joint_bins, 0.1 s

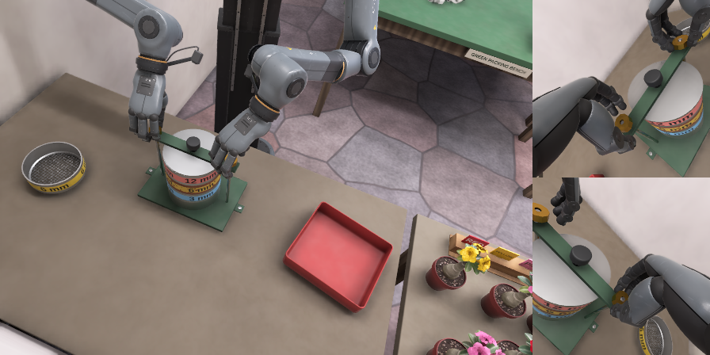R joints 12 72 -51 137 12 -73 84, 444 -219 997, -1 -1 -100, 98 -18 -1, 19, tips 17 29 123, 25 64 125, 6 65 125, -14 59 121. L joints 25 18 -43 108 27 -73 10, 518 -41 1005, -1 -1 -100, -68 74 -1, 47, tips 16 -15 124, 26 -78 125, 6 -78 125, -15 -78 121. Torso joints 800. Base. Camera 1005 -62 1639, -56 13 -82, 2 99 14

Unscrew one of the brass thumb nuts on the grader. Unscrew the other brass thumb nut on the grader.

129 134 128 128 134 143 114 13 128 128 128 128 128 128 128 128 128 128 128 128 128 128 128 128 128 128 128 124 128 128 128 128 128 128 128 128 128 128 128 128 128 128 128 128
